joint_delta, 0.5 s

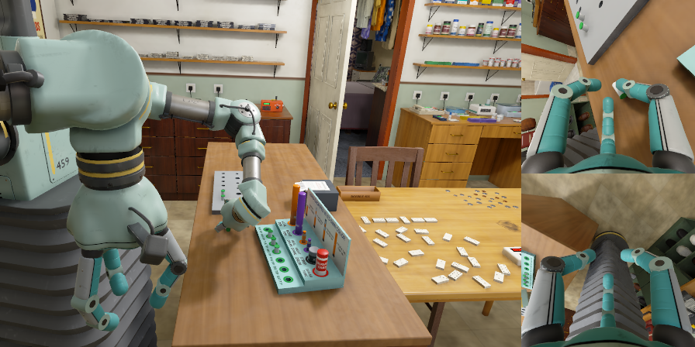R joints 134 62 -123 121 -103 104 1, 391 -323 302, 1 0 -100, -95 -32 -1, 43, tips 0 -29 147, 26 15 147, -25 15 146. L joints 80 30 -124 99 -141 134 27, 338 331 39, -44 68 -58, 89 23 -40, 26, tips 0 22 146, 17 -10 145, -19 -11 145. Torso joints 477. Base. Camera 579 -617 592, -14 92 -37, 98 17 4

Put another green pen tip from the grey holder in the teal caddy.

R500500500500500500500501t500500500i500500500m500500500 L472491501468494480503489t500496500i496503499m504503499 B500500500
